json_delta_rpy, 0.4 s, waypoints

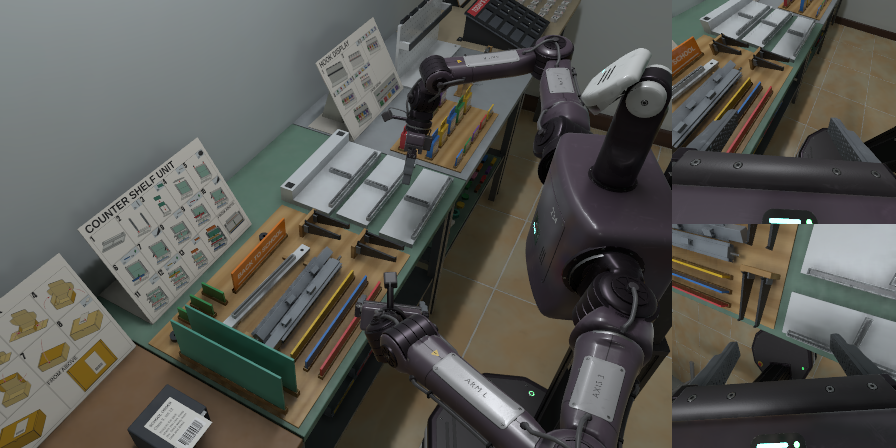R 392 -400 193, 13 38 -92, -4 -92 -39, 110. L 412 85 231, -3 -81 -58, -100 3 1, 110. Base. Camera 441 805 1137, 9 -72 -69, -99 -12 0

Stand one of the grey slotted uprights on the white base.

{"right": {"position": {"x": 53.5, "y": 145.6, "z": -33.8}, "rotation": {"roll": 14.2, "pitch": -7.2, "yaw": 17.0}}, "left": {"position": {"x": 0.0, "y": 0.1, "z": -0.4}}}
